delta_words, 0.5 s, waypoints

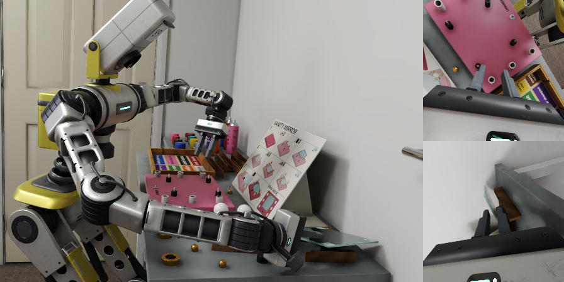R 266 369 868, 84 22 49, -19 97 -11, 17. L -6 310 1409, -27 88 -39, -83 0 56, 36. Base. Camera 430, 2 18 98, 100 -8 0

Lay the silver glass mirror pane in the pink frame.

R up 1 close 17 L right 0 B500500500
